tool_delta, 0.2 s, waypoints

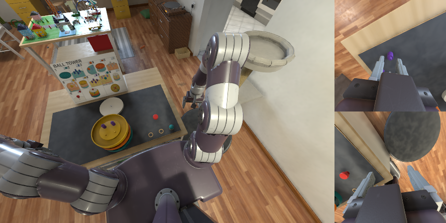R 159 647 420, 0 100 0, 100 0 -7, 94. L -701 719 135, 1 100 0, 28 0 96, 35. Base. Camera 1569, 0 86 51, 100 0 0

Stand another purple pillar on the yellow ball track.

R500500500500500500500 L499500543500500500500 B500500500
